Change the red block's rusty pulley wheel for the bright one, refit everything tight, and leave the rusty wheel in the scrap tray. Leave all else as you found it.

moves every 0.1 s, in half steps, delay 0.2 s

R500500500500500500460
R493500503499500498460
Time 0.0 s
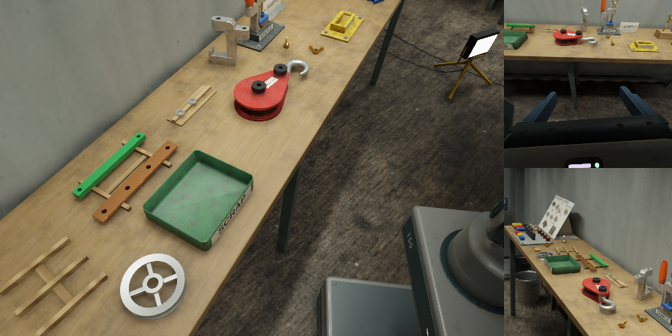C549 R641613409425548545546489588110e637520348

R482502509499500496460
R460506518496500491469
R442508527495498487500
R422508536491498482500
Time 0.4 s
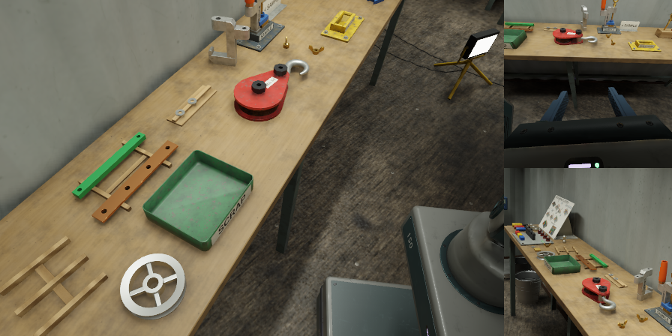C549 R639613410426550545546489588056e635519348

R409510543490498478500
R402512546489498476500
R400512547490500478500
R401512548490500478500
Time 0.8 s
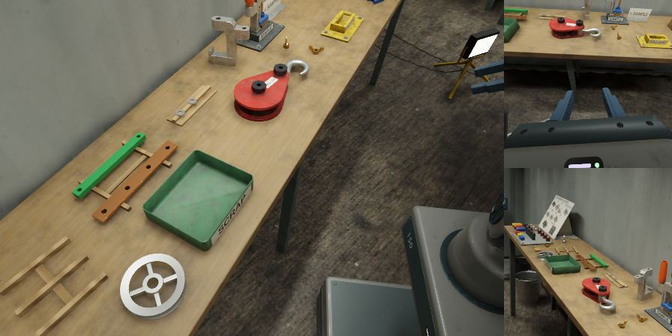C549 R622615418433562540543489590050e626516345

R400510547489498476500
R400510547491498476500
R400510547491498476500
R400512547490498478500
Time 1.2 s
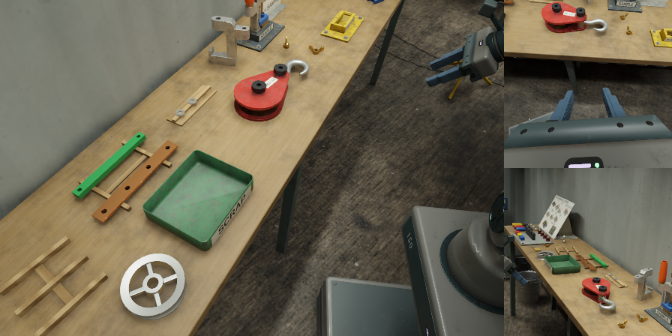C549 R602618427443575534540490591050e617515345

R402512546488498479500
R402512546487498477500e470514546
R401510544489498476500
R401510544489498476500
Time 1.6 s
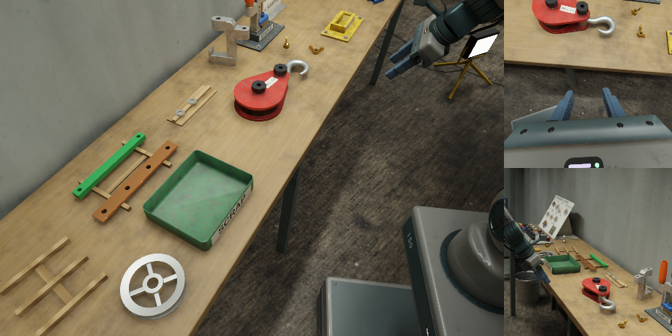C549 R582620436456586526537491593050e611516350

R401510544489498476500
R402510546489498476500
R404510545488498479500
R403510543488498479500
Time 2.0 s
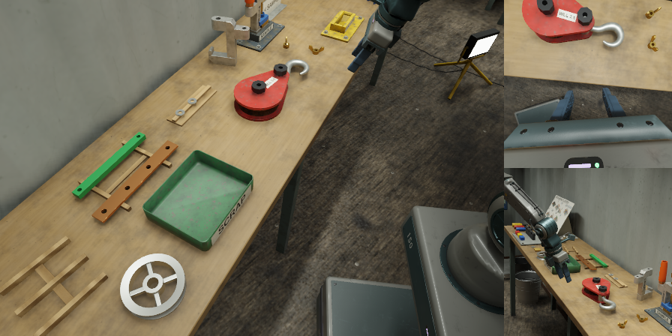C549 R561623446470594518533492594050e601521361

R403510543488498479500
R403508543489498476500
R406508544490498478500
R416506538491498482500
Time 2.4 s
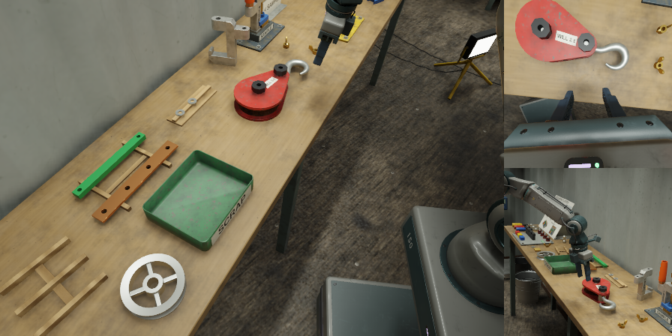C549 R541625454485599508530497595050e585531373

R432506530492498486500
R453502522494498489500
R467502515495498493500
R482500509
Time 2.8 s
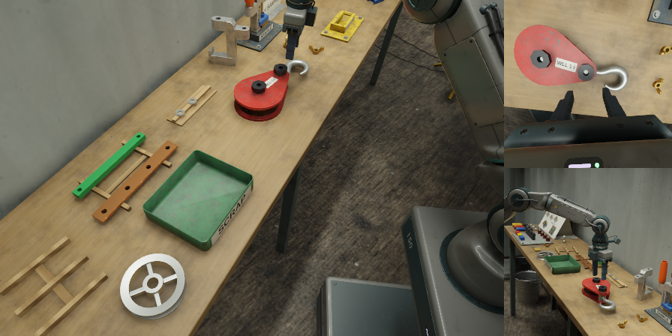C549 R526626462498600501528499596050e569547384

hold
hold
hold
R500502500
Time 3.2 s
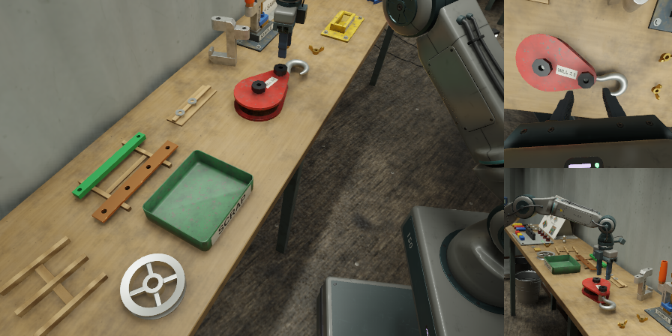C549 R522626463500600500528500596050e565554388

R497506499
R497514499
R493532498
R490548497
R490552497e495514508
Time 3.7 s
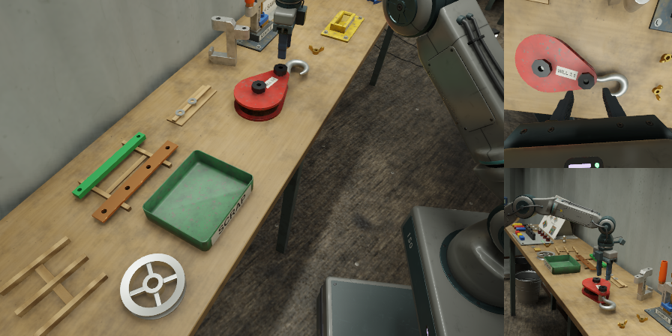C549 R522628463500600500528500596050e565554388

R495544498502502499500e498510507
R500536500
R500536500500500500500
R500526500
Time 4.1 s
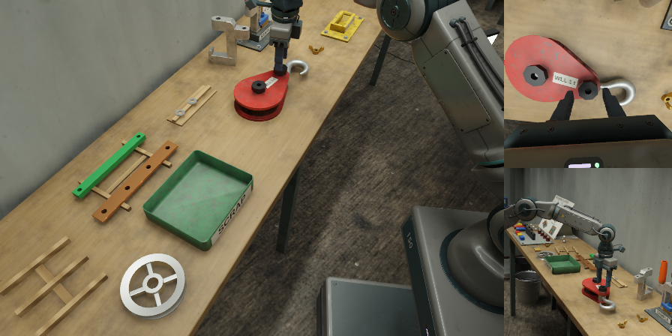C549 R520637463500600500528500596050e564557389

R500516500
hold
hold
R500500500500500500460
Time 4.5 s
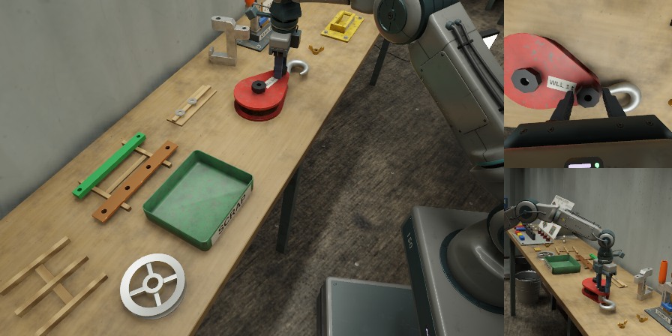C549 R520643463500600500528500596050e563559390

R500500500500500500460
R500500500500500500460
hold
hold
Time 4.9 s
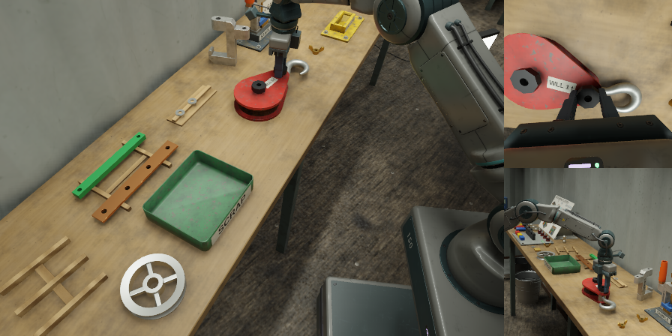C549 R520643463500600500528500596036e563559390

hold
R500500500500454500500
R500500500499408498500
R500500500499384498500
R501500502499382498500
R501500502499382498500
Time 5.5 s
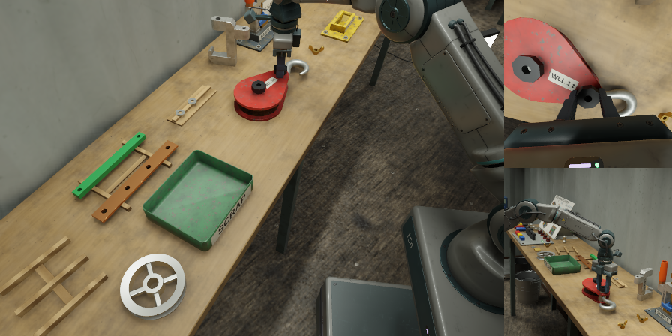C549 R520643463500600500498500600036e565559390

R501500502499382496500e523506515
R501500502499382496500
R501502502499382496500
R501502502499382496500
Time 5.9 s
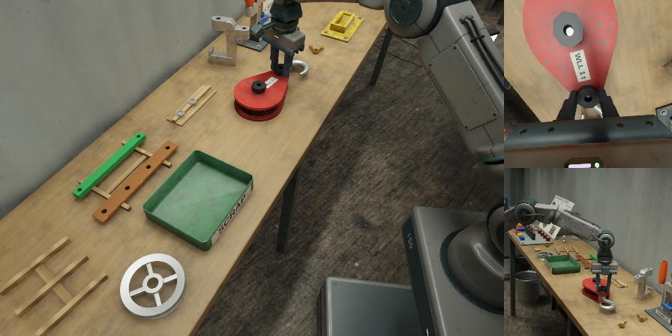C549 R520643462499600500425499566036e569559393

R501502502499380496500
R501502502499380496500
R501502502499382496500e520514518
R501502502500382496500
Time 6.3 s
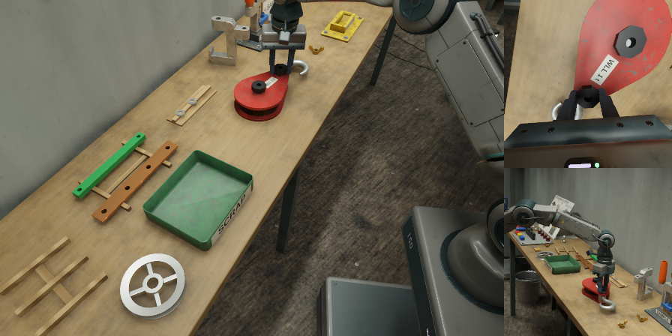C549 R520642462499600500401499489036e573560396

R501502502500382496500
R501502502500382496500
R501502502500382496500
R501504502501382497500e516516515
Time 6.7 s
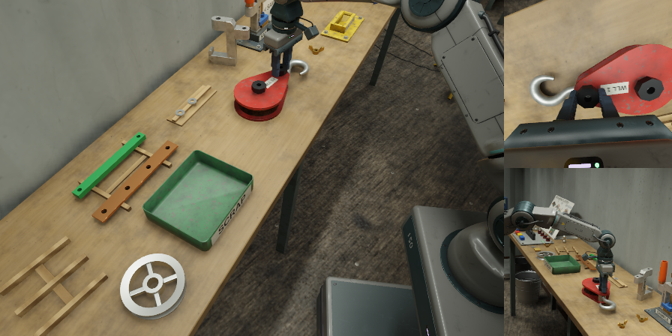C549 R520642462499600499442499419036e577561399

R501504502501382497500
R501504502501382497500
R503504501501382497500
R503504501500380496500
